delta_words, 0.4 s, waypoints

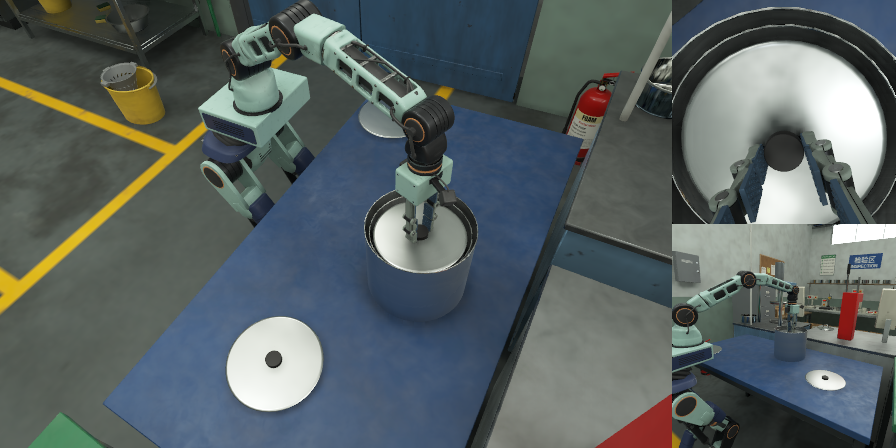R 114 765 610, 1 100 -2, -78 -1 -63, 37. Base. Camera 971, -7 77 64, 100 9 0

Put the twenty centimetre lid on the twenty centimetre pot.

R down 2 tipaway 0 close 2 B500500500
